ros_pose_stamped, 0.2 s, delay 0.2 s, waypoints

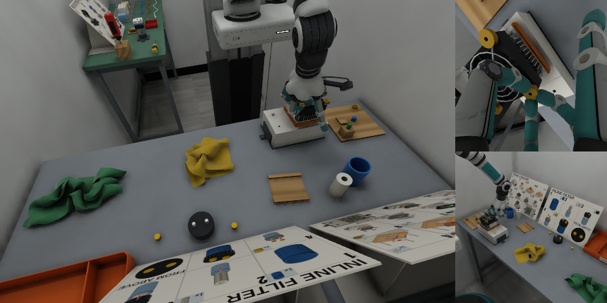R 502 80 151, -21 21 -96, -6 -98 -20, 14, tips 0 -15 132, 95 -31 143, 9 11 131, -9 13 132, -89 -29 145. Base. Camera 979 -234 578, -64 9 -76, 20 98 -6
pose: {position: {x: 0.5016, y: 0.0799, z: 0.1514}, orientation: {x: -0.989, y: 0.018, z: 0.106, w: 0.104}}
gripper: {position: 0.0138}
thumb: {thumb_x: 0.0000, thumb_y: -0.0146, thumb_z: 0.1322}
index: {index_x: 0.0948, index_y: -0.0311, index_z: 0.1432}
middle: {middle_x: 0.0087, middle_y: 0.0113, middle_z: 0.1311}
ring: {ring_x: -0.0092, ring_y: 0.0130, ring_z: 0.1319}
little: {little_x: -0.0892, little_y: -0.0291, little_z: 0.1452}
base: {forward: 0.0000, left: 0.0000, turn_left: 0.000}

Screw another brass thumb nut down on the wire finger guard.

pose: {position: {x: 0.5000, y: 0.0801, z: 0.1499}, orientation: {x: -0.894, y: 0.423, z: 0.137, w: 0.049}}
gripper: {position: 0.0005}
thumb: {thumb_x: 0.0000, thumb_y: -0.0091, thumb_z: 0.1282}
index: {index_x: 0.0994, index_y: -0.0326, index_z: 0.1396}
middle: {middle_x: 0.0036, middle_y: 0.0082, middle_z: 0.1282}
ring: {ring_x: -0.0064, ring_y: 0.0091, ring_z: 0.1288}
little: {little_x: -0.0888, little_y: -0.0290, little_z: 0.1454}
base: {forward: 0.0001, left: -0.0001, turn_left: 0.000}
